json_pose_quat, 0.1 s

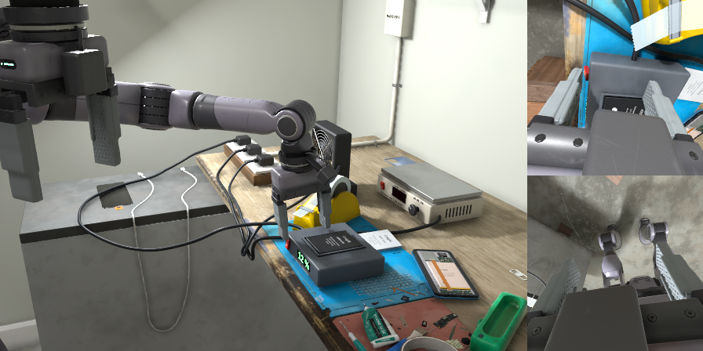R 399 67 325, 0 0 -100, 0 -100 0, 94. L 469 543 61, 9 7 -99, 71 70 11, 75. Camera 769 -274 497, -40 84 -36, 90 43 0
{"right": {"position": [0.399, 0.067, 0.325], "rotation": [0.000, -1.000, 0.001, 0.000], "gripper": 0.094}, "left": {"position": [0.469, 0.543, 0.061], "rotation": [0.026, 0.386, 0.921, 0.050], "gripper": 0.075}}

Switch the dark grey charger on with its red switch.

{"right": {"position": [0.398, 0.067, 0.326]}, "left": {"position": [0.457, 0.522, 0.100], "rotation": [0.026, 0.385, 0.921, 0.048], "gripper": 0.091}}
